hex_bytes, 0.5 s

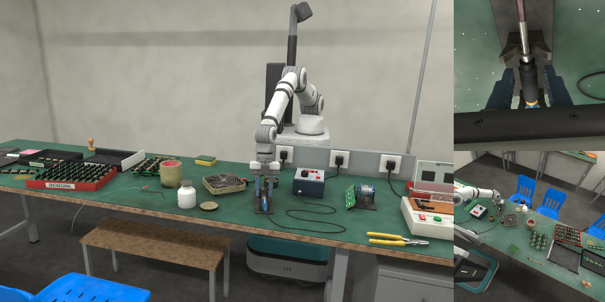R 143 521 1136, -1 98 -21, 100 0 -6, 36. Base. Camera 569, 0 30 95, 100 0 0

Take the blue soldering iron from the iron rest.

8047FE89B800800800ABA800800800
